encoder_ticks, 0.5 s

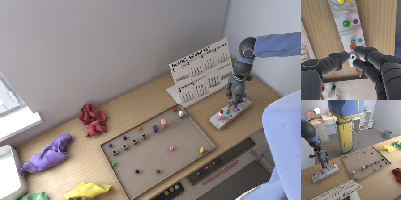R joints 92 82 -116 112 -66 -10 -40, 540 -609 164, 4 -1 -100, -93 37 -4, 7, tips 0 -15 176, 15 15 178, -15 15 178. Torso joints 877. Base. Camera 133 215 1258, 50 -36 -79, -64 -77 -6
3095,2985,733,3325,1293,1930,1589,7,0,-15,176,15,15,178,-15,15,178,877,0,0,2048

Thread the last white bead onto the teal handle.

3086,2965,683,3303,1354,1919,1580,0,0,-11,175,15,10,176,-15,11,176,877,0,0,2048
